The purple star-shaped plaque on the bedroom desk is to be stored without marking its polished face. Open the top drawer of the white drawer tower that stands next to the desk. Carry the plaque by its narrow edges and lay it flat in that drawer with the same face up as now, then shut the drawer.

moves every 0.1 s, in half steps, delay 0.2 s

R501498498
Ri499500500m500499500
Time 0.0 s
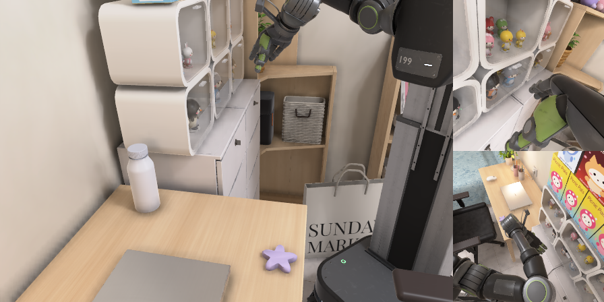C528 R516560489457590498497500600083t516498613i525600610m507602614r489602610l471598591e559510535

Ri497500500m499483499r499492502l500498501
Ri495500500m499459487r498467499l501481506
Ri494500499m500453466r499447479l502457498
Ri495500499m500470463r500457457l503451476
Rm501489472r501480457l503469463
Rm501497490l501491472
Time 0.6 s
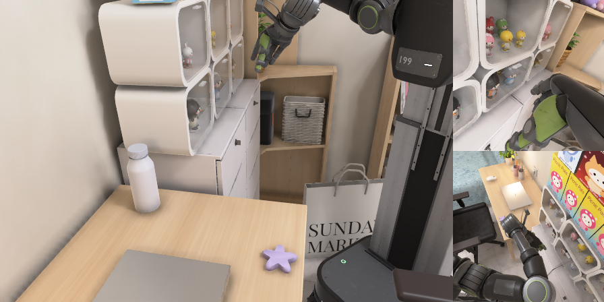C528 R516559489457590498497500600063t516498613i519600609m505555591r487555600l472564594e559510535

Rm500499495l500500489
Rm500500497r500501497l500500495
R503516495501502504500t500506500i499495502
R505544488502506510500t500512500i499490503r500500499l500500498
R506572482502512516500t500511500
